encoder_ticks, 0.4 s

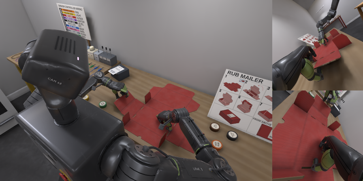R joints 47 37 -66 96 64 -51 -22, 471 -76 -1, 10 -2 -100, 35 94 2, 28, tips 16 17 106, 16 77 107, 6 43 74, -10 40 66, -21 39 59. L joints 26 36 -12 74 106 -83 -81, 478 226 62, 8 -51 -85, -14 84 -52, 28, tips 16 -17 106, 16 -76 107, 6 -43 74, -10 -40 66, -21 -39 59. Torso joints 426. Base. Camera -102 -349 797, 60 49 -64, 59 -80 -6
2577,2471,1302,3146,2779,1462,1801,28,16,17,106,16,77,107,6,43,74,-10,40,66,-21,39,59,2340,2463,1909,2891,3249,1098,1125,28,16,-17,106,16,-76,107,6,-43,74,-10,-40,66,-21,-39,59,426,0,0,2048

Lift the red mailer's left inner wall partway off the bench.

2574,2464,1295,3133,2773,1461,1800,34,17,16,107,14,87,111,7,43,74,-10,40,65,-21,39,60,2376,2468,1871,3039,3215,1149,1295,28,16,-17,106,16,-77,107,6,-43,74,-10,-40,65,-21,-39,60,426,0,0,2048
